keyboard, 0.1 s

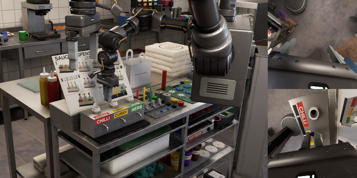R -106 578 1431, 1 100 0, -69 1 72, 15. L -124 223 825, 0 100 0, -30 0 -95, 110. Base. Camera 746, 1 34 94, 100 -3 0

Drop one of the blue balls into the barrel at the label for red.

R> a13 f4 s6 x3
